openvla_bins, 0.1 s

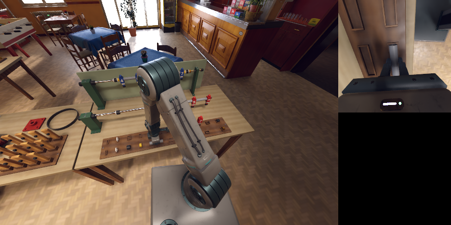R -90 205 794, 1 65 76, 22 74 -63, 20. Base. Camera 765, 0 -65 -76

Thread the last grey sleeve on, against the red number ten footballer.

128 125 124 128 128 128 1 128 128 128
